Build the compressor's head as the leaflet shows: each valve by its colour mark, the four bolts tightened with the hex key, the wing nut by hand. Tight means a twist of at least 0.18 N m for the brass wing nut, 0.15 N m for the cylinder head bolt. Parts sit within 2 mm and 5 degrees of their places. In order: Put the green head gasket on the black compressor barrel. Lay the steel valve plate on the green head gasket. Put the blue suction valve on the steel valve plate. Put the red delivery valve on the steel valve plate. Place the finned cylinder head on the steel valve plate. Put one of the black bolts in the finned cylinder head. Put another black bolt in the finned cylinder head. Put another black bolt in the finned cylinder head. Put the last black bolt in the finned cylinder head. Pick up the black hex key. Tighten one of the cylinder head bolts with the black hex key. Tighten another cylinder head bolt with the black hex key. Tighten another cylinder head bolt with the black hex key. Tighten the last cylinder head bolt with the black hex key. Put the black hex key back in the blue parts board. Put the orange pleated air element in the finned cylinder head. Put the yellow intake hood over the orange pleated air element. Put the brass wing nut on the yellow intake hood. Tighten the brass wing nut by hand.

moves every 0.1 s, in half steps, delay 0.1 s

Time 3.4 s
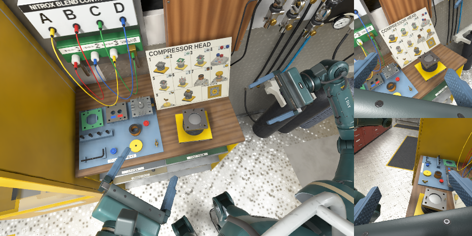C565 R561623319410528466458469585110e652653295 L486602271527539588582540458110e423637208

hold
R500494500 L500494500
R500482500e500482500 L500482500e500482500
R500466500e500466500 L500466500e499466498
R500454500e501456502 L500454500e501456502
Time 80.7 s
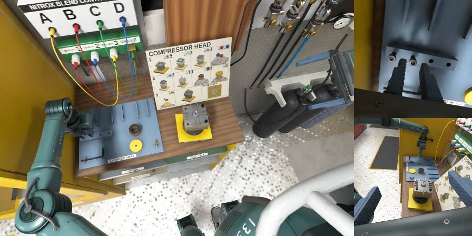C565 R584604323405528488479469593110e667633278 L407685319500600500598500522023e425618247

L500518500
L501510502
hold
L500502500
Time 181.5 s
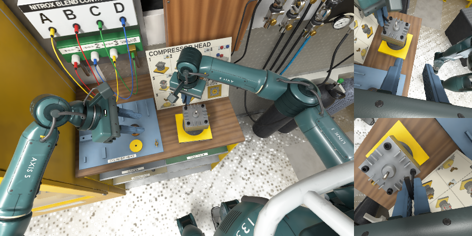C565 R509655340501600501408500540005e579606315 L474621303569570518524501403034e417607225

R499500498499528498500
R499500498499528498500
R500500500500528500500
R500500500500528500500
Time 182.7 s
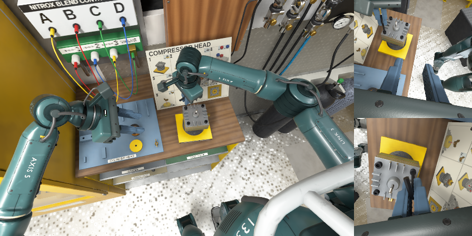C565 R509655340501600501444500583005e579607314 L474621303569570518524501403034e417607225

R500500500500498500500
hold
hold
hold
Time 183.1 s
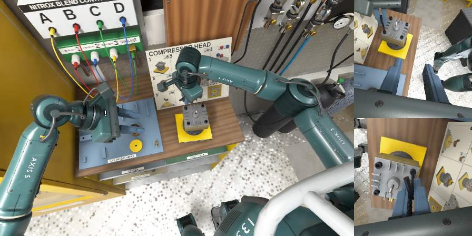C565 R509655340501600501444500583005e579606314 L474621303569570518524501403034e417607225

hold
R500500500500494500500
R500498500500488500500
R500492500
R502486499500492500500
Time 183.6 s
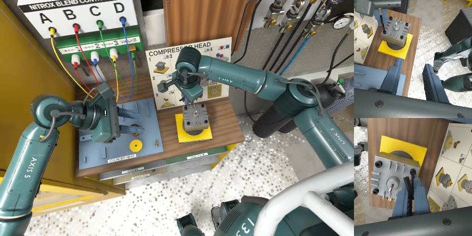C565 R509655340501600501440500580005e579606314 L474621303569570518524501403034e417607225

R514480503500464500500
R531478508500432500500
R552484513500418500500
R566494516500414500500
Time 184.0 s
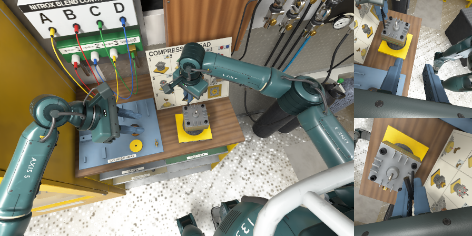C565 R512651341501600502420500560005e582604316 L474621303569570518524501403034e417607225

R561500516498416501500
R547502512498420501500
R526506507500440500500
R510508505499464498500
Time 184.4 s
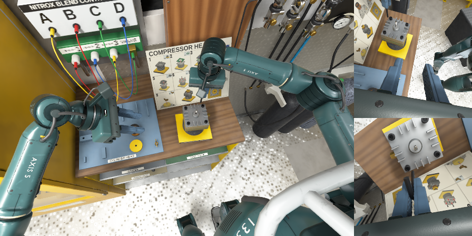C565 R525651344499600501400499501005e596605318 L474621303569570518524501403034e417607225

R503506501499484498500
hold
hold
hold
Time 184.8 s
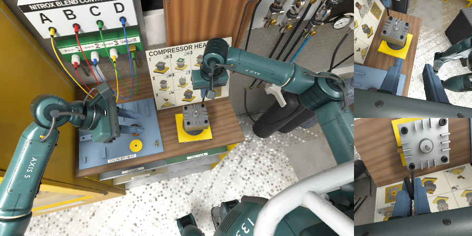C565 R526652344500600501401500484005e597605318 L474621303569570518524501403034e417607225

R501502497
R502502493
R501502491
R502502489
R503502490502500499500
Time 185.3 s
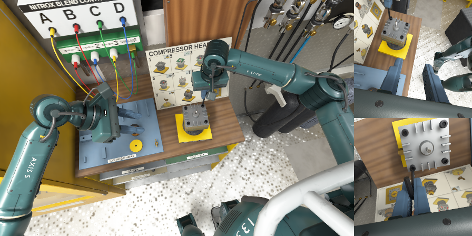C565 R526652343500600501401500484005e597605319 L474621303569570518524501403034e417607225

R500504496
R500506500
R500508500
R500508500
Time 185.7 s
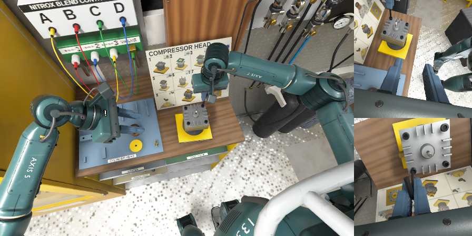C565 R527653342500600502401500484005e598606319 L474621303569570518524501403034e417607225

R500500500
hold
hold
hold
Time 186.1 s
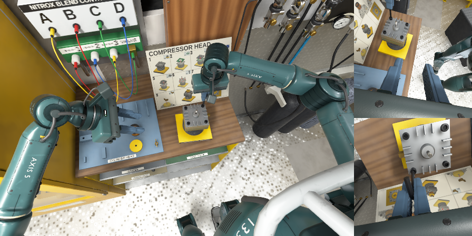C565 R527653342500600502401500484005e598606319 L474621303569570518524501403034e417607225

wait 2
R499502503
R497504503
R496504501
R495504498
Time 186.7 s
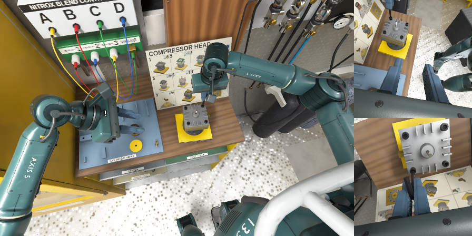C565 R527653342500600502401500484005e598606319 L474620303569570518524501403034e417607225

R496504495
R500504494
R503506497
R506506498
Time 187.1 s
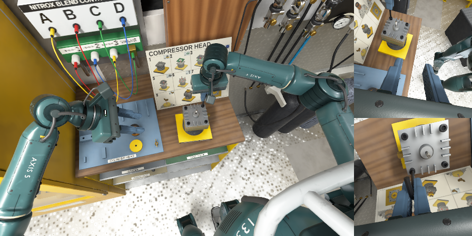C565 R526653341500600503401500484005e598606319 L474621303569570518524501403034e417607225

R506506500
R506506504
R504506505
R500506506
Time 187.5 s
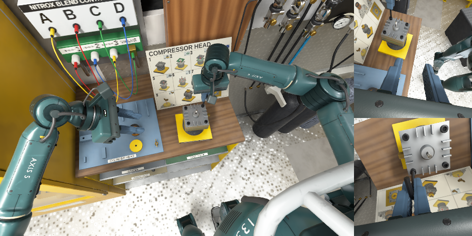C565 R527653341499600502401500484005e599606319 L474621303569570518524501403034e417607225

R498506505
R497506503
R498506501
R499506498
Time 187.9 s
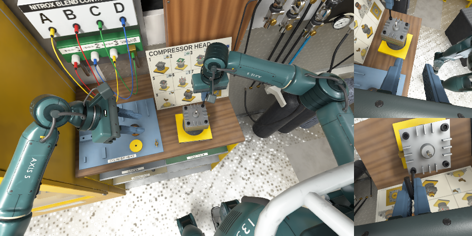C565 R527653342500600502401500484005e598606319 L474621303569570518524501403034e417607225

hold
hold
R499498498
R500490500
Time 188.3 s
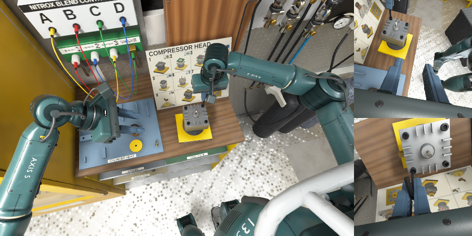C565 R527653342500600502401500484005e598606319 L474621303569570518524501403034e417607225

R499490509
R497498516
R498500511
hold
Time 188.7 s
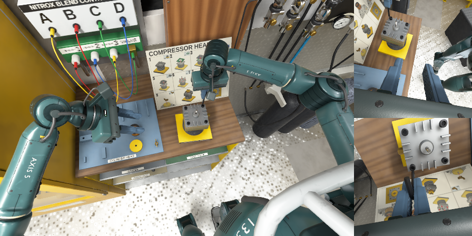C565 R526652344500600502401500484005e597605319 L474621303569570518524501403034e417607225

hold
R500500500
hold
R500502496
R501502491
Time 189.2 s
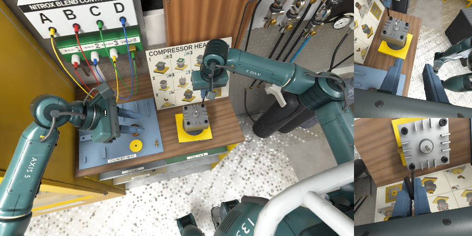C565 R526652344500600502401500484005e597605318 L474621303569570518524501403034e417607225

R502502489
R503502490498500501500
R500504496
R500506500
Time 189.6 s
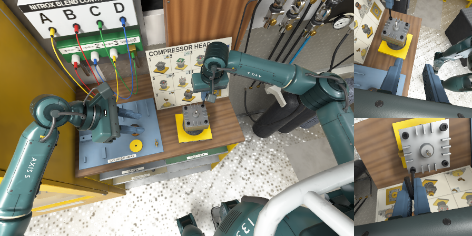C565 R527652342500600502401500484005e598605319 L474621303569570518524501403034e417607225

R500508500
R500508500
hold
R500500500
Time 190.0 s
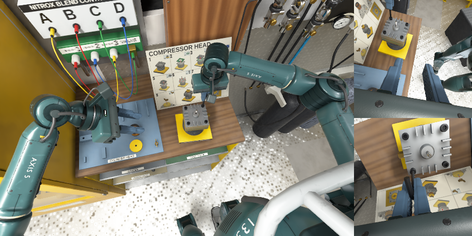C565 R527653342499600502401500484005e598606319 L474620303569570518524501403034e417607225

hold
hold
hold
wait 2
R500504500500542500500
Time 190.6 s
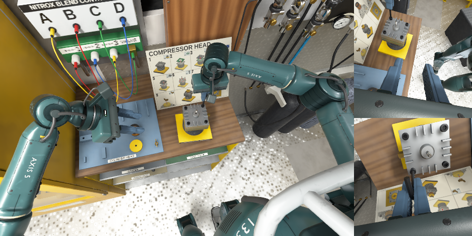C565 R527653342500600501401500484005e598606319 L474621303569570518524501403034e417607225

R500506500500586500500
R498506501500600500500
R498506501500600500500
R498506501500602500500
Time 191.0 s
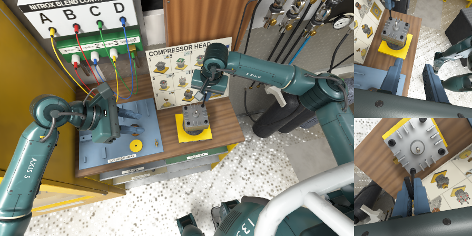C565 R526653342500600502406500535005e597606319 L474620303569570518524501403034e417607225

R500506500500602500500
R500506500500602500500
R500506500500600500500
R500506500500600500500
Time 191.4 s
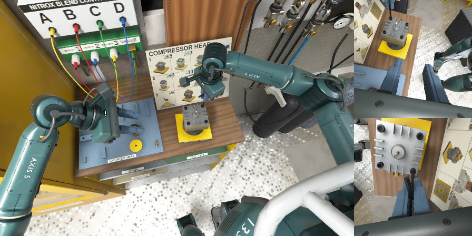C565 R526653342501600501457499590005e597606318 L474621303569570518524501403034e417607225

R500506500500602500500
R500506500500602500500
R501506502498602501500
R501506502498602501500
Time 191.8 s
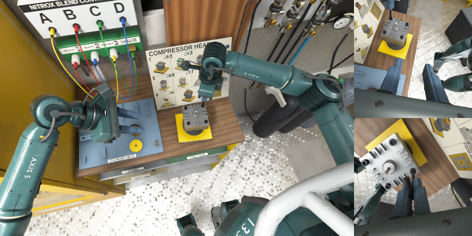C565 R526653342501600501532499595005e596607318 L474621303569570518524501403034e417607225

R500506500500600500500
R500506500499600498500
R500506500500602500500
R502506499500602500500
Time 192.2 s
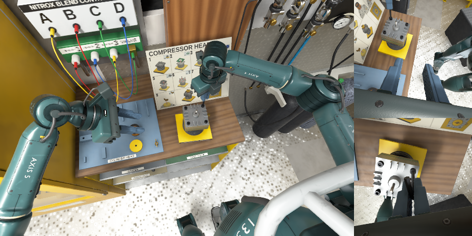C565 R526653342501600499589500546005e596607318 L474621303569570518524501403034e417607225

R502506499500600500500
R500506500498602501500
R500506500498602501500
R500506500500602500500
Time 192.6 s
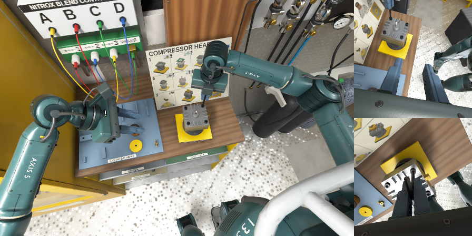C565 R527653342500600499596500471005e597608318 L474621303569570518524501403034e417607225

R500506500500602500500
R500508500500602500500
R500508500500594500500
R500506500500558500500
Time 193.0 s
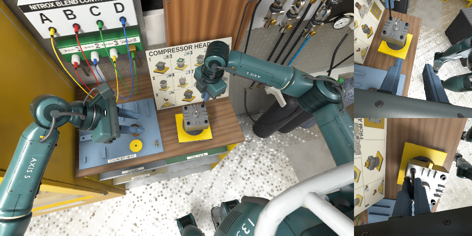C565 R527654342499600499548500413005e598609319 L474620303569570518524501403034e417607225

R500506500498520501500
R500506500498504501500
hold
R500506500500500500500
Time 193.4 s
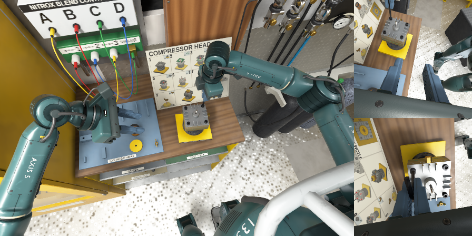C565 R527654342498600499524500403005e598609319 L474621303569570518524501403034e417607225

R500502500
R500496500500492500500
R500496500500454500500
R498496501500414500500
R498498501500396500500
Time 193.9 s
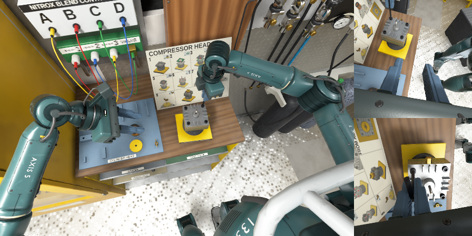C565 R527653342499600499538500408005e598609319 L474621303569570518524501403034e417607225

R498500501500392500500
R498500501500392500500
R500500500500392500500
R499500498500392500500
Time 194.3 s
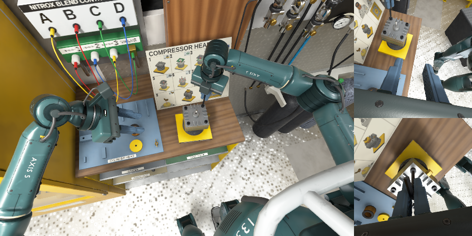C565 R526653342500600498593500464005e597608318 L474621303569570518524501403034e417607225

R497500499500392500500
R498500501500394500500
R500500500500394500500
R500500500500392500500
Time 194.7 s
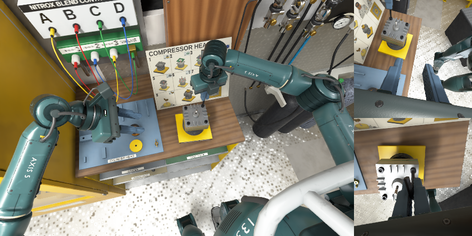C565 R526653342501600499590499544005e596607318 L474621303569570518524501403034e417607225

R499500498500392500500
R499500498500392500500
R500500500498392501500
R500500500498392501500
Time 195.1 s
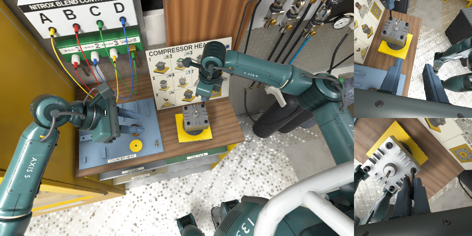C565 R526653342502600500528499596005e596606318 L474621303569570518524501403034e417607225

R500500500500392500500
R502500499500392500500
R502500499500392500500
R499500498500392500500
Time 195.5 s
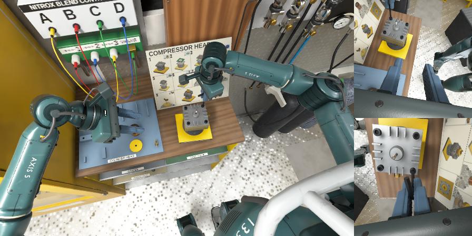C565 R526653342501600501448500585005e597606318 L474621303569570518524501403034e417607225

R499500498500392500500
R502500499500394500500
R503500501500392500500
R501502502499392498500
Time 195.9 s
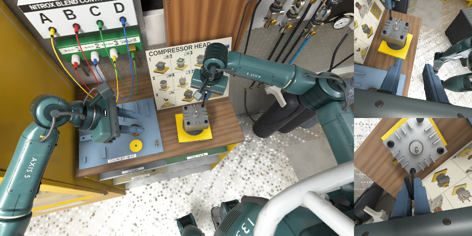C565 R526653342500600502402499520005e598605319 L474621303569570518524501403034e417607225

R500502500499392498500
R500500500498392501500
R502498499498400501500
R502500499500438500500
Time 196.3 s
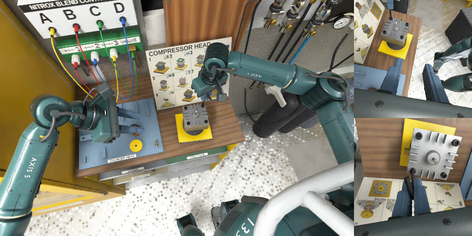C565 R526653342499600501419500441005e598605319 L474621303569570518524501403034e417607225

R500500500502478499500
hold
hold
hold
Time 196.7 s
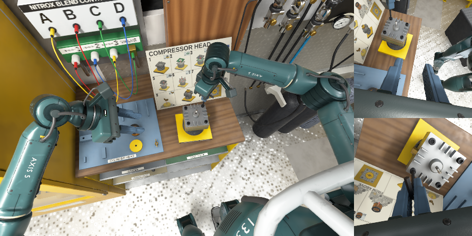C565 R527653342499600501438500421005e599605319 L474621303569570518524501403034e417607225

R500500500
R500502500
R500506500
R500508500
R500508500
R500500500
hold
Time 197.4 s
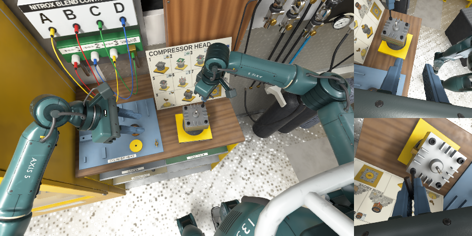C565 R527654342499600501438500421005e599605319 L474620303569570518524501403034e417607225

hold
hold
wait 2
R500502500500542500500
R500506500500586500500
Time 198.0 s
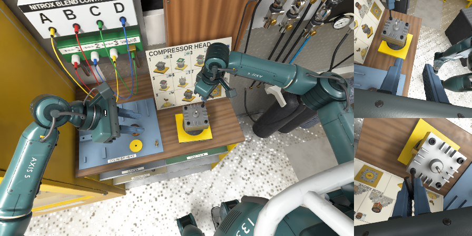C565 R527654342499600501435500424005e599605319 L474621303569570518524501403034e417607225

R499506498500598500500
R500506500500600500500
R500506500500600500500
R500506500500600500500
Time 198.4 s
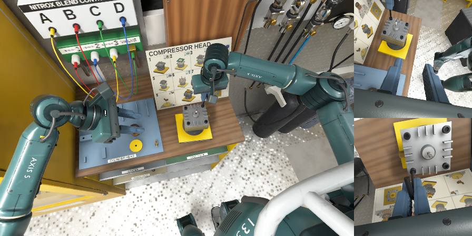C565 R527654342500600502401500489005e598605319 L474621303569570518524501403034e417607225

R500506500500602500500
R500506500498602501500
R500506500497600499500
R500506500499600498500
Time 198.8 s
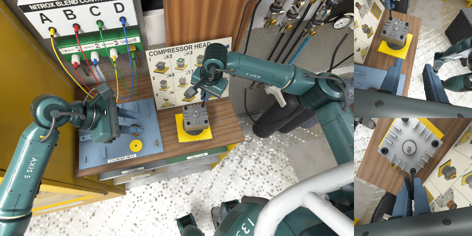C565 R526654342501600501421500562005e597606319 L474621303569570518524501403034e417607225

R499506498499600498500
R500506500500600500500
R500506500500600500500
R500506500498600501500
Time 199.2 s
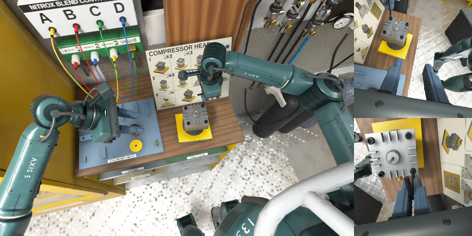C565 R526654342501600501485500599005e596606318 L474621303569570518524501403034e417607225

R500506500498602501500
R500506500500600500500
R500506500500600500500
R500506500498600501500
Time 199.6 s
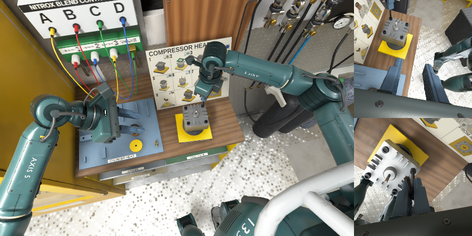C565 R526654342501600500558500581005e596606318 L474621303569570518524501403034e417607225

R500506500498600501500
R500506500500600500500
R500506500500600500500
R500506500498600501500
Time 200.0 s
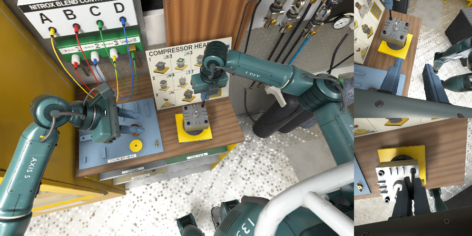C565 R526654342500600499598500518005e597607318 L474621303569570518524501403034e417607225

R500506500498600501500
R499506498500600500500
R499506498500602500500
R500506500500602500500
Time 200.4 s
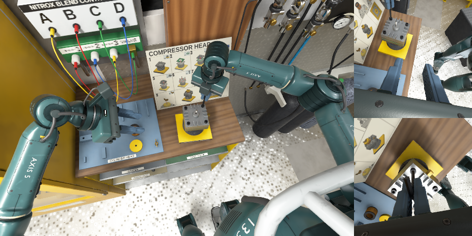C565 R527654342499600500583501444005e598607319 L474621303569570518524501403034e417607225

R500506500498600501500
R500506500498594501500
R500506500500558500500
R500506500500520500500
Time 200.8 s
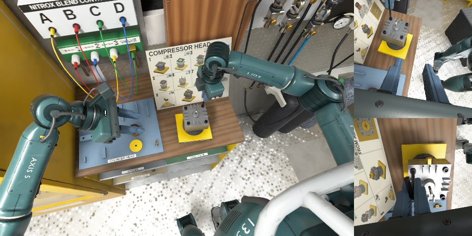C565 R527654342499600500527500404005e598608319 L474621303569570518524501403034e417607225

hold
hold
R500500500
R500496500500492500500
R500496500500454500500
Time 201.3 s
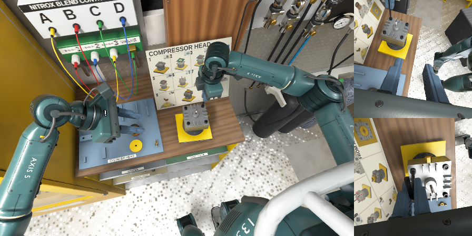C565 R527654342499600500524500403005e598608319 L474621303569570518524501403034e417607225

R500496500500412500500
R498498501500394500500
R498500501500392500500
R498500501500394500500
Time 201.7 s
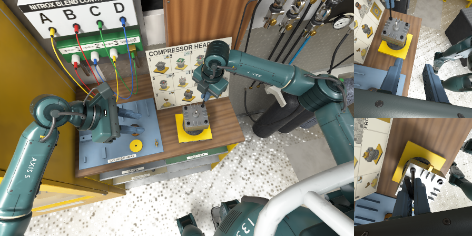C565 R527653342499600499578500437005e598607319 L474621303569570518524501403034e417607225

R498500501500392500500
R498500501500392500500
R499500498500392500500
R499500498500394500500
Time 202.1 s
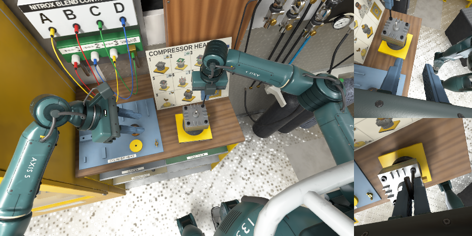C565 R526653342500600498599500515005e597607318 L474621303569570518524501403034e417607225

R499500498500392500500
R500500500498392501500
R500500500498392501500
R499500498500392500500
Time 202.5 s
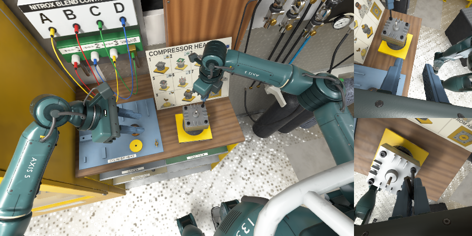C565 R526653342501600499556500583005e596606318 L474621303569570518524501403034e417607225

R499500498500392500500
R499500498500392500500
R500500500500394500500
R502500499500394500500
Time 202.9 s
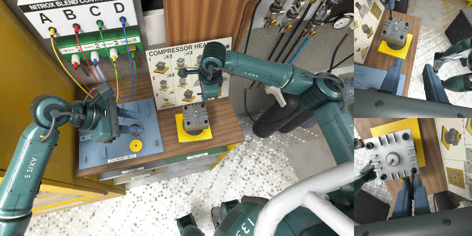C565 R526653342502600500477500597005e596605318 L474621303569570518524501403034e417607225

R502500499498392501500
R502500499498392501500
R500500500500392500500
R500500500500392500500
